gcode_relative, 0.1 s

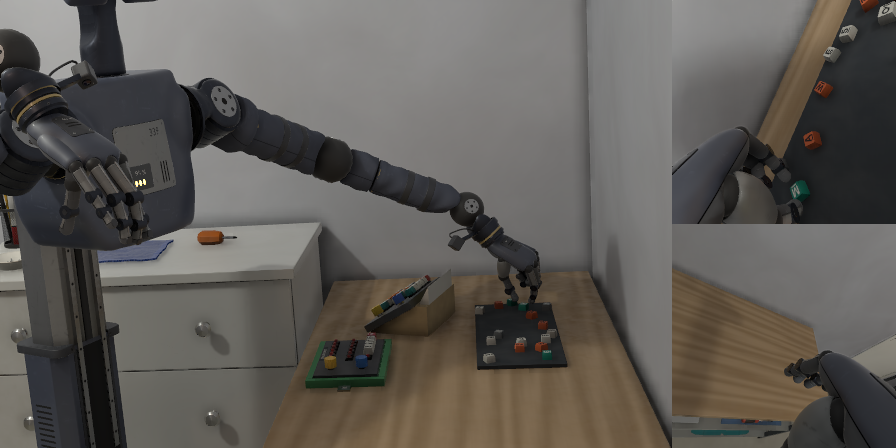R 436 -428 442, 0 0 -100, 100 0 0, 96, tips 15 -12 123, 21 106 124, 4 106 125, -13 107 122, -28 104 102. L 474 724 37, 1 26 -97, -100 4 0, 11, tips 15 -29 124, 16 -65 126, 6 -43 75, -10 -40 66, -21 -39 59. Base. Camera 1296 -1282 675, -53 83 -21, 85 52 -7

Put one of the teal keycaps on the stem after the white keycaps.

T2 G91 G1 X-0.2 Y-0.1 Z-4.2 A0.0 B0.0 C0.0 S10.8
